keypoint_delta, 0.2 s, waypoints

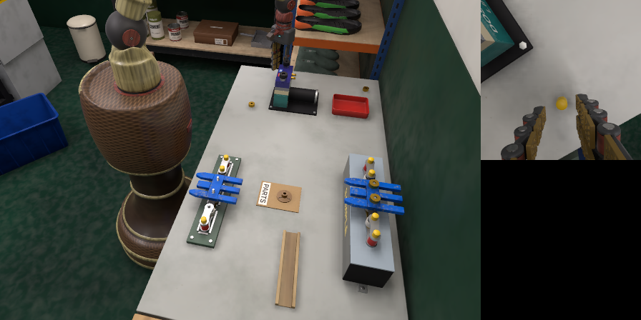R 175 762 1325, 1 100 0, -73 0 68, 36. Base. Camera 1623, 0 72 70, 100 0 0

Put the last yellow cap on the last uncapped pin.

R499512501 B500500500
